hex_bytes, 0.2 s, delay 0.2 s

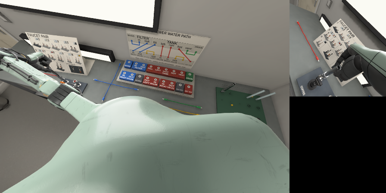R -688 549 461, 2 100 6, -28 -5 96, 3, tips 16 42 149, 24 73 150, 8 54 83, -13 51 75. Base. Camera 1641, 0 91 41, 100 0 0

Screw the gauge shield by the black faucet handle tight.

800800800800800800F067F279F8087F885980D800800800800800800800800800
